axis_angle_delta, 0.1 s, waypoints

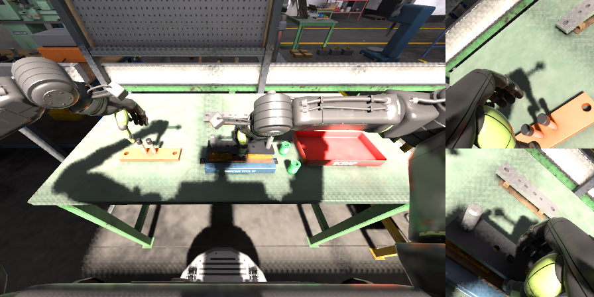R 431 -55 82, -1 6 -100, 100 9 -1, 42, tips 16 20 124, 21 77 125, 4 76 126, -12 75 122, -28 71 109. L 460 269 128, 0 -7 -100, -100 5 0, 66, tips 15 -6 124, 21 -87 126, 4 -87 125, -12 -88 122, -28 -89 109. Base. Head 0 48. Camera 102 1 439, 67 0 -74, 0 -100 0

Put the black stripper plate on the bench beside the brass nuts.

right position: 0.0 0.1 1.3; rotation: 0.09 -0.77 0.63 0.1; gripper: 2.7; thumb: 0.3 4.2 -1.7; index: 0.0 -2.4 -0.6; middle: 0.1 -1.6 -0.5; ring: 0.0 -0.6 -0.2; little: 0.0 0.0 0.0
left position: 0.0 0.1 0.0; thumb: 0.0 0.0 0.0; index: 0.0 0.0 0.0; middle: 0.0 0.0 0.0; ring: 0.0 0.0 0.0; little: 0.0 0.0 0.0
base: 0.0 0.0 0.0
head: -0.1 -0.1
